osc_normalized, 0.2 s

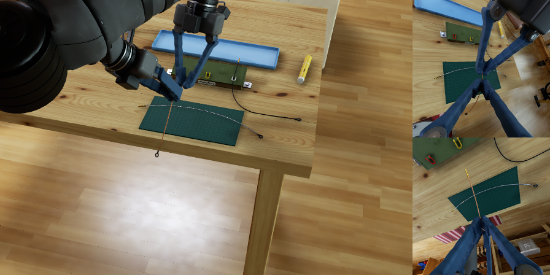R 491 -396 898, -35 13 -93, -35 -94 0, 0. L 448 -377 896, 43 -55 -72, -43 -82 37, 0. Camera -504 -520 1582, 76 5 -64, 11 -99 5

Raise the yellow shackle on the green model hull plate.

[0.000, 0.000, 0.000, 0.000, 0.000, 0.000, 0.77, 0.000, 0.000, 0.000, 0.000, 0.000, 0.000, 1.00]
